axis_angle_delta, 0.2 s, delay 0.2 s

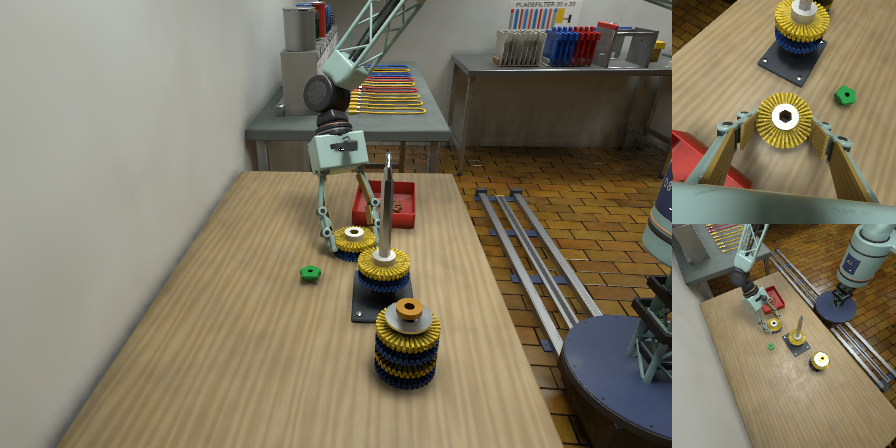R 900 121 30, -20 49 -85, 93 38 0, 89. Camera 876 1003 561, 6 -87 -49, -100 -6 -2

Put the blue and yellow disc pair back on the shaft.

position: -0.1 0.2 1.8; rotation: -0.73 -0.63 -0.27 0.1; gripper: 7.6
